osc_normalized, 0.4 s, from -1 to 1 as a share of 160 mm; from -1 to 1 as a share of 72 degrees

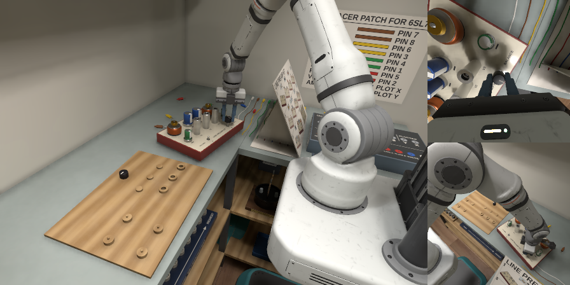R 442 -346 83, 0 0 -100, -94 -34 0, 27. Base. Camera 174 556 537, 29 -80 -52, -93 -37 6

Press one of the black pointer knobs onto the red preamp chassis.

[0.000, -0.001, -0.065, 0.000, 0.000, 0.000, 0.70, 0.000, 0.000, 0.000]
